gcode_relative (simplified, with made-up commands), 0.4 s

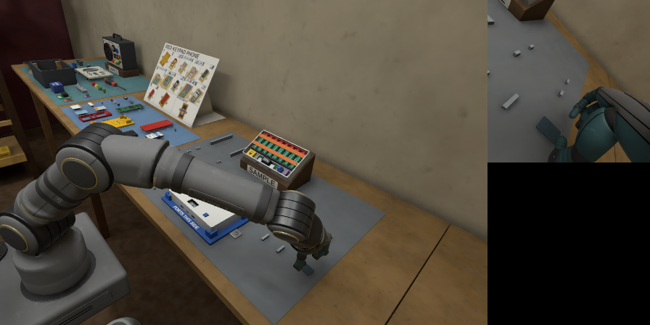R 448 -403 30, 0 0 -100, 99 -11 0, 19, tips 14 17 90, 14 61 92, 5 37 63. Base. Camera 51 -585 508, 60 61 -52, 73 -68 6

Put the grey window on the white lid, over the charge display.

G91 G1 X0.8 Y6.0 Z-21.2 A0.0 B0.0 C0.0 S19.3
